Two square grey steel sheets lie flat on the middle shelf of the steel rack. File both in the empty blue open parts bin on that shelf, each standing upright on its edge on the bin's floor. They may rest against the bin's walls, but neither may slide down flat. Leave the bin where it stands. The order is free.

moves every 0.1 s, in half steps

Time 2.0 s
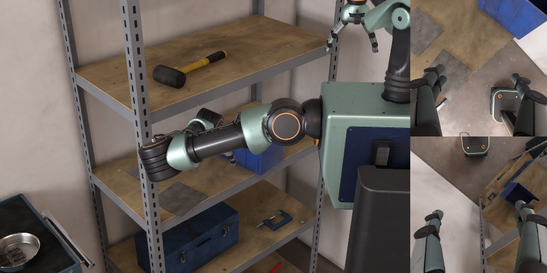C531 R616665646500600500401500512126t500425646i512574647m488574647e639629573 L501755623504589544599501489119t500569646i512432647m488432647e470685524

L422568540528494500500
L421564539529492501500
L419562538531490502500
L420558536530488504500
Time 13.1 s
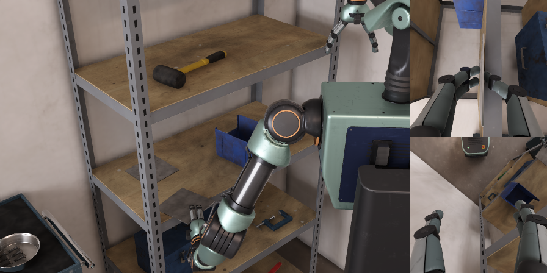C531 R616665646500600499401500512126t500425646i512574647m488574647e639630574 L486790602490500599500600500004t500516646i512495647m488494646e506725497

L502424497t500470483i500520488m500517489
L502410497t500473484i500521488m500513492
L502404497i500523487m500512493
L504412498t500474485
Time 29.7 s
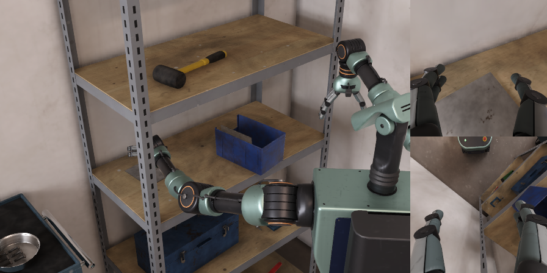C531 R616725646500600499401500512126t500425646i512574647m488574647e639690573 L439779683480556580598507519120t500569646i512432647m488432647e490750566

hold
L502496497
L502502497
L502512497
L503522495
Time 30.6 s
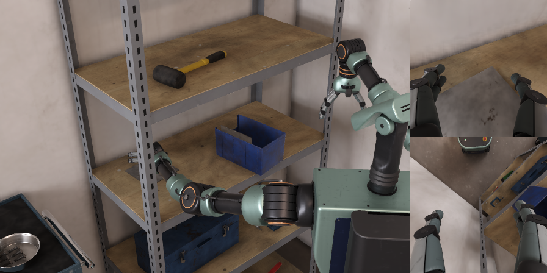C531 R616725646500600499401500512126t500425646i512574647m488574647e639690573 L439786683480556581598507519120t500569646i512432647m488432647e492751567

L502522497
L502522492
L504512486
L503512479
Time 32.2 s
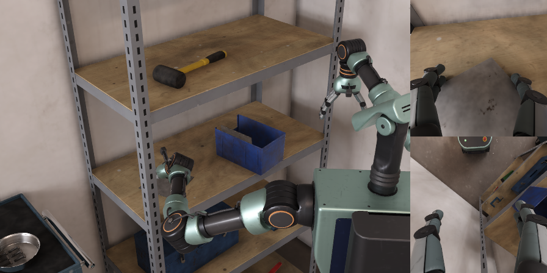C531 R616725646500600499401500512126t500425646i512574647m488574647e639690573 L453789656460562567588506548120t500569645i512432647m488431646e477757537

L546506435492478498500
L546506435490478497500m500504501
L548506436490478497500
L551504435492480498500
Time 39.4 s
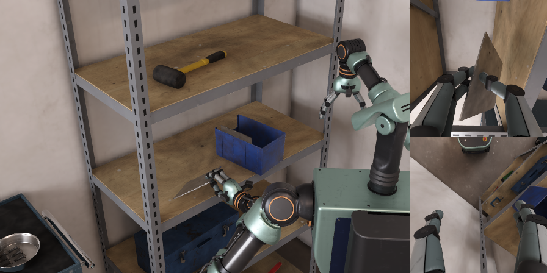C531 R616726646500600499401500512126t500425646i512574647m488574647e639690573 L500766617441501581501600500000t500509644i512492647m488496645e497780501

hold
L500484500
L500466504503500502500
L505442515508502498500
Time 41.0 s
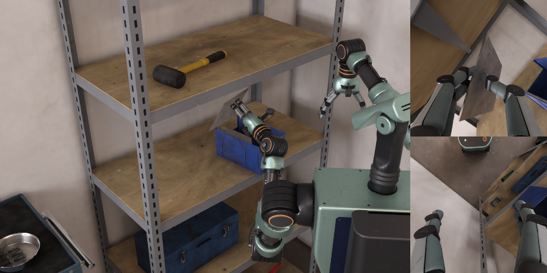C531 R616726647500600499401500512126t500425646i512574647m488574647e639689573 L525721659456483588543582537000t500509644i512493647m488496645e544788555

L562468563511510474500
L557478556508508472500
L554488549505506465500t500479490i500528482
L549502539499502460500
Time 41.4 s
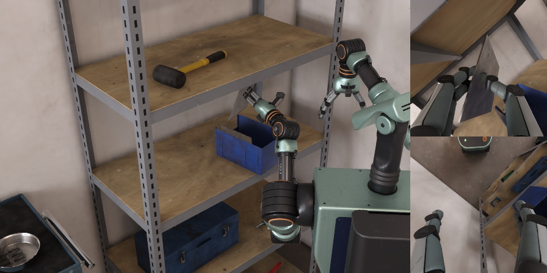C531 R616725646500600499401500512126t500425646i512574647m488574647e639689573 L539716674458488590564566539000t500509644i512493647m488496645e559779565

L537516527495498457500
L525526517493492458500
L515534509491490457500
L508536502490486459500
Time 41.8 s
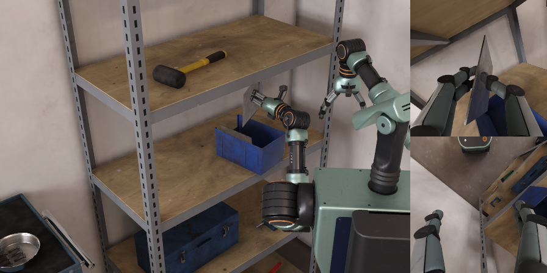C531 R616725647500600499401500512126t500425646i512574647m488574647e639689573 L545722679453507588580546539000t500510645i512495646m488497644e566773570

L503536499489484461500
L499536497489482461500
L499538497486482461500
L498536499488482462500i500524484m500517490
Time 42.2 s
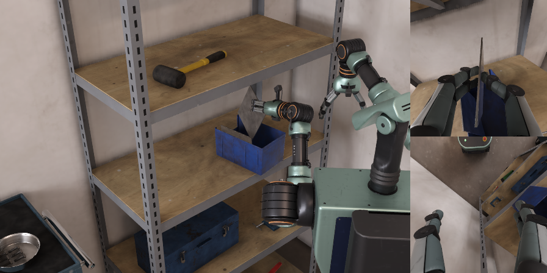C531 R616725647500600499401500512126t500425646i512574647m488574647e639689573 L545732680448529580585526546000t500511645i512496646m488497644e568768574

L500534504488480462500
L501530510487478464500
L502526513487478464500
L502528520487476464500t500476488i500522486
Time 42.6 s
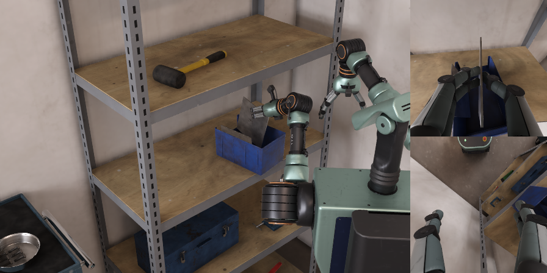C531 R616725647500600499401500512126t500425646i512574647m488574647e639689573 L544740682448551568582508557000t500511645i512497645m488498644e565760581

L502528524487474464500
L503526525487474467500
L503526525488476469500
L504528521489480475500
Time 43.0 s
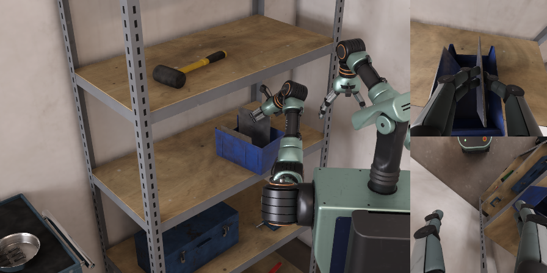C531 R616726647500600499401500512126t500425646i512574647m488574647e639689573 L545748688451570552570496571000t500511646i512497645m488497644e561747589

L503528514492486481500
L506526506497492489500
L506522501
L507518500
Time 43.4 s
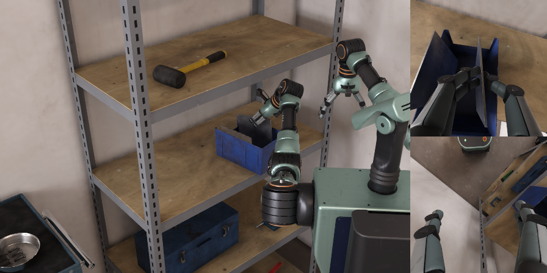C531 R616725647500600499401500512126t500425646i512574647m488574647e639689573 L545754691454576546564492576000t500511646i512497645m488497644e560742591

L505516499
L504510498
L502510497
L502506497t500476487i500520488
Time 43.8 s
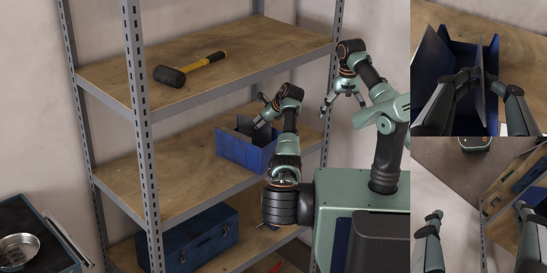C531 R616725646500600500401500512126t500425646i512574647m488574647e639689573 L546757691454576547564492576000t500511646i512498644m488497644e560743591

hold
hold
L500498496
hold
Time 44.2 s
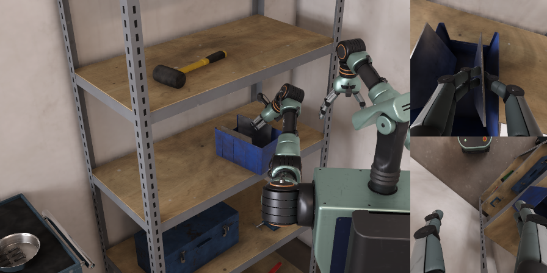C531 R616725646500600499401500512126t500425646i512574647m488574647e639689573 L546758691454576547564492576000t500511646i512498644m488497644e560744590

hold
hold
Lt500475486i500519489
hold
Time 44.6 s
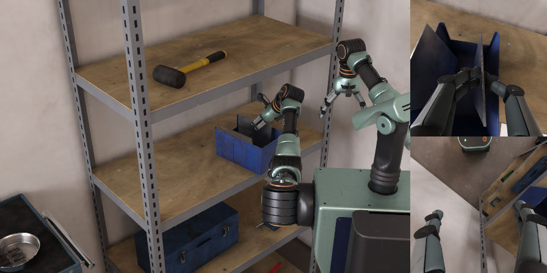C531 R616725646500600499401500512126t500425646i512574647m488574647e639689573 L546758691454576547564492576000t500511646i512498644m488497644e560744590

hold
hold
hold
hold
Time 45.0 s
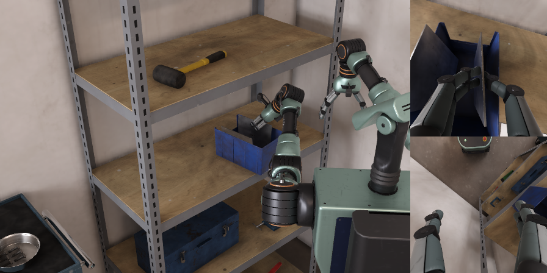C531 R616725646500600499401500512126t500425646i512574647m488574647e639689573 L546758691454576547564492576000t500511646i512498644m488497644e560744590

hold
Li500518490m500518489
hold
hold
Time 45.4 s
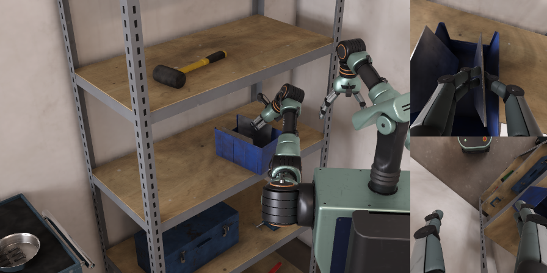C531 R616725646500600499401500512126t500425646i512574647m488574647e639689573 L546758691454576547564492576000t500511646i512498644m488497644e560744590

hold
hold
hold
hold
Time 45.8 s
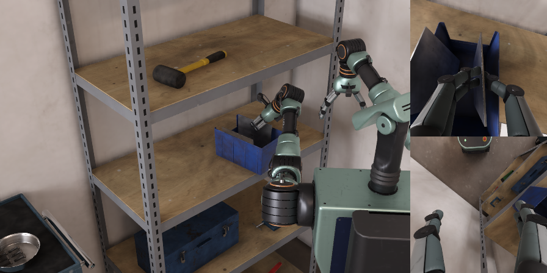C531 R616725646500600499401500512126t500425646i512574647m488574647e639689573 L546758691454576547564492576000t500511646i512498644m488497644e560744590

hold
hold
Li500517491
hold
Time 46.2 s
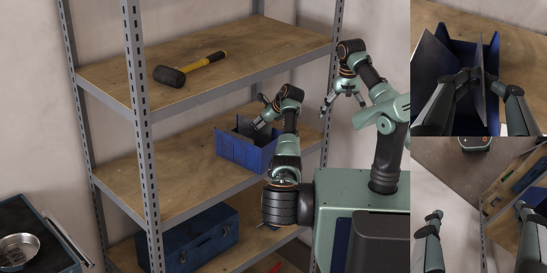C531 R616725646500600499401500512126t500425646i512574647m488574647e639689573 L546758691454576547564492576000t500511646i512498644m488497644e560744590

hold
hold
hold
hold
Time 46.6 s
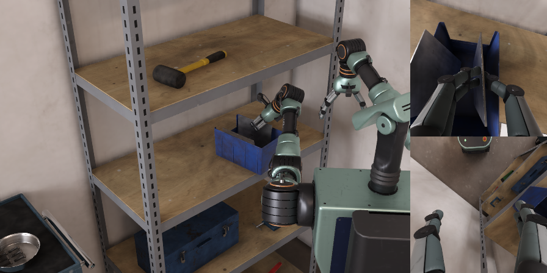C531 R616725646500600499401500512126t500425646i512574647m488574647e639689573 L546758691454576547564492576000t500511646i512498644m488497644e560744590

hold
hold
hold
hold
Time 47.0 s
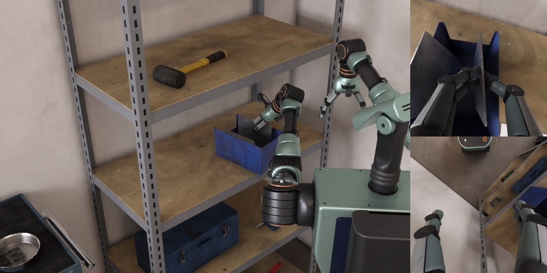C531 R616725646500600499401500512126t500425646i512574647m488574647e639689573 L546758691454576547564492576000t500511646i512498644m488497644e560744590

Lt500474486i500516492
hold
hold
hold
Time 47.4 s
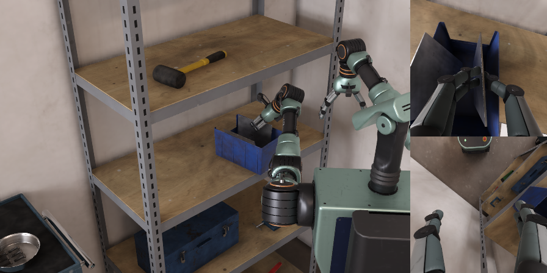C531 R616725646500600499401500512126t500425646i512574647m488574647e639689573 L546758691454576547564492576000t500511646i512498644m488497644e560744590

hold
hold
hold
hold
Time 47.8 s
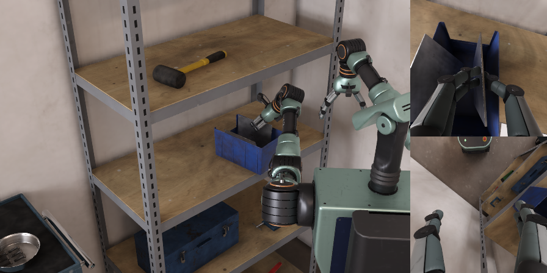C531 R616725646500600499401500512126t500425646i512574647m488574647e639689573 L546758691454576547564492576000t500511646i512498644m488497644e560744590

hold
hold
hold
hold
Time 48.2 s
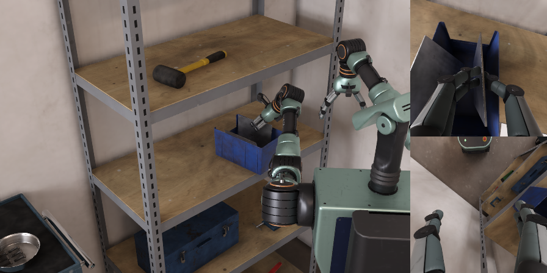C531 R616725646500600499401500512126t500425646i512574647m488574647e639689573 L546758691454576547564492576000t500511646i512498644m488497644e560744590

hold
hold
Lt500474485i500515493m500519488
hold
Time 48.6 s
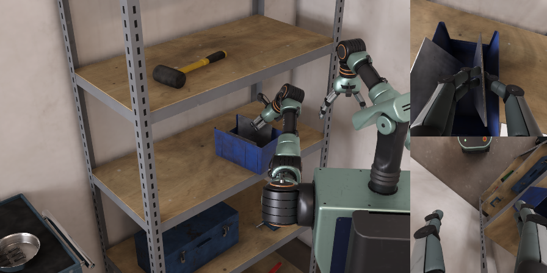C531 R616725646500600499401500512126t500425646i512574647m488574647e639689573 L546758691454576547564492576000t500511646i512498644m488497644e560744590

hold
hold
hold
hold
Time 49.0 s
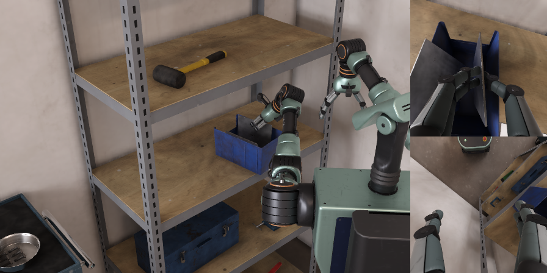C531 R616725646500600499401500512126t500425646i512574647m488574647e639689573 L546758691454576547564492576000t500511646i512497644m488497644e560744590

hold
hold
hold
hold
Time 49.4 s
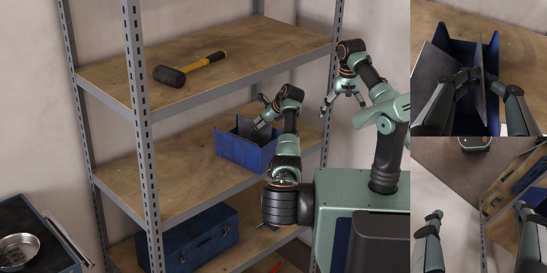C531 R616725646500600499401500512126t500425646i512574647m488574647e639689573 L546758691454576547564492576000t500511646i512497644m488497644e560744590

hold
hold
hold
hold
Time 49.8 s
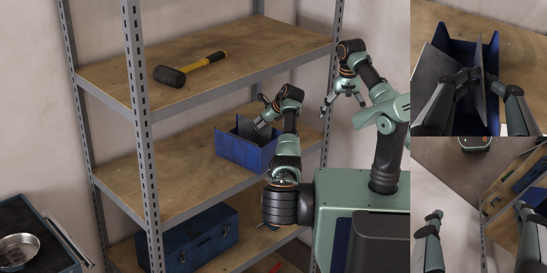C531 R616725646500600499401500512126t500425646i512574647m488574647e639689573 L546758691454576547564492576000t500511646i512497644m488497644e560744590

hold
hold
hold
hold
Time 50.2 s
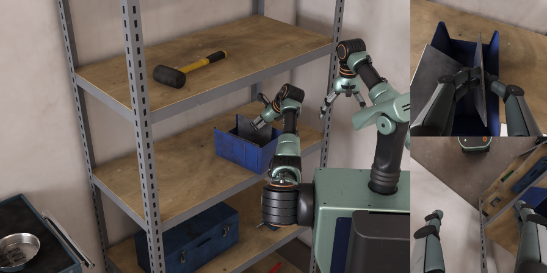C531 R616725646500600499401500512126t500425646i512574647m488574647e639689573 L546758691454576547564492576000t500511646i512497644m488497644e560744590

hold
hold
Li500514494
L499496497
L499492497
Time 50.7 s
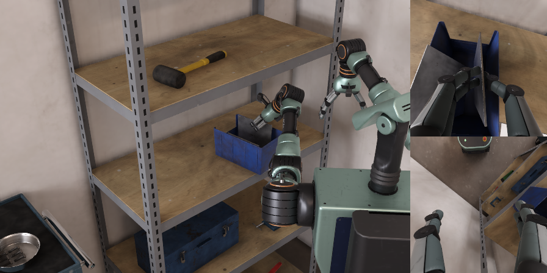C531 R616725646500600499401500512126t500425646i512574647m488574647e639689573 L546758691454576547564492576000t500511646i512497645m488497644e560744590

L499486497
L502484497
L502482497
L503486495
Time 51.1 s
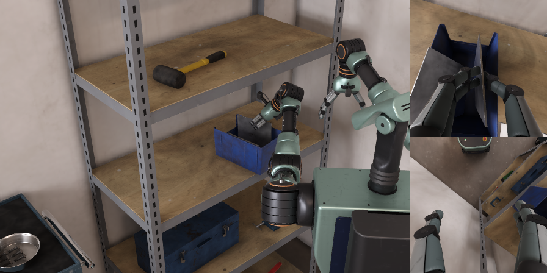C531 R616726647500600499401500512126t500425646i512574647m488574647e639689573 L546757691454576546564492576000t500511646i512497645m488497644e560742591

L503490495501500498500
Lt500474484i500516492
hold
L500486496
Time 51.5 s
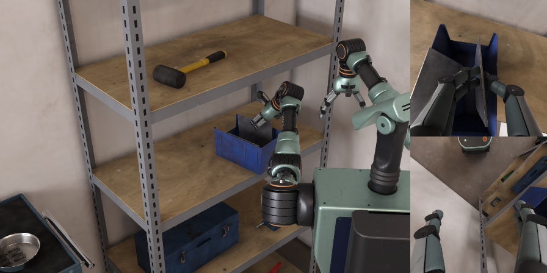C531 R616725647500600499401500512126t500425646i512574647m488574647e639689573 L546756691455576546564492576000t500511646i512496645m488497644e560742591

L500470493502500501500
L499456490504504505500
L500450484509508512500
L499452474515512521500
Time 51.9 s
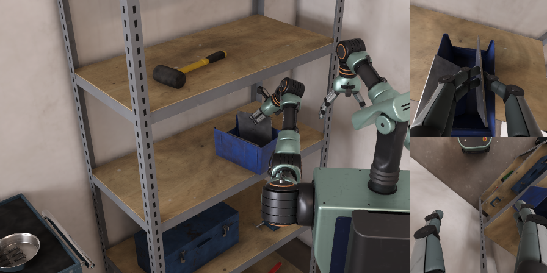C531 R616725647500600499401500512126t500425646i512574647m488574647e639689573 L545750690453573550567492574000t500511645i512496646m488497643e560743591

L499454467519516526500
L498456464522520530500
L500458465523520528500
L504458467522520530500
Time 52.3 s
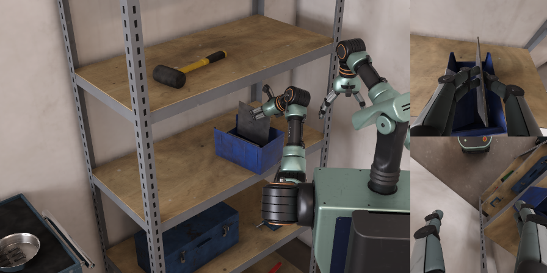C531 R616725647500600499401500512126t500425646i512574647m488574647e639689573 L545742685449557564576495565000t500511645i512496646m488498643e564757583

L506458471522520530500
L510458476521518531500
L512456477520518533500i500517491m500517490
L511452481517518534500
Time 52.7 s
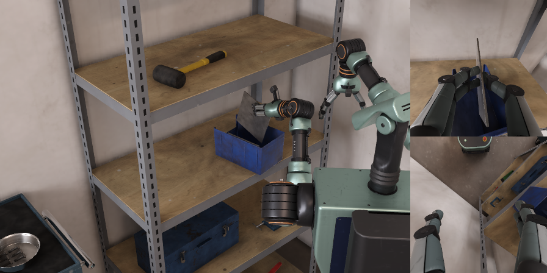C531 R616725646500600499401500512126t500425646i512574647m488574647e639689573 L546733680449533579585506552000t500511645i512496646m488498643e568767575

L506448483514518534500
L501444482511518537500
L492444481507516539500
L481452477504514540500i500519490m500516491
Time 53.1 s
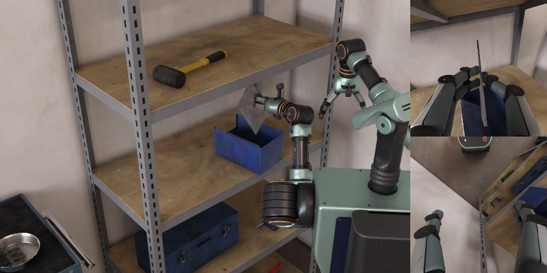C531 R616725646500600499401500512126t500425646i512574647m488574647e639689573 L546722677454515587587524542000t500511645i512495646m488498643e569771571

L470470468504512540500
L459490459502510539500
L450508451499506541500t500474485i500520488
L444518443496504542500
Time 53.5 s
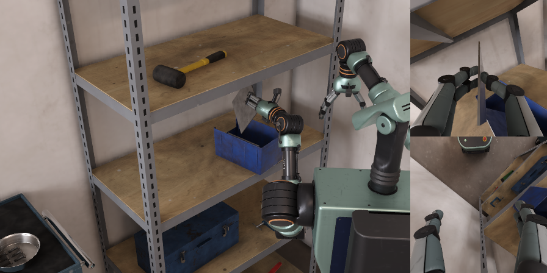C531 R616725647500600499401500512126t500425646i512574647m488574647e639689573 L538720670458502591580548536000t500510645i512495647m488498643e559779565

L442530437496504542500
L444536431494504541500
L446542430491502541500
L451542431491502541500i500522487m500515492
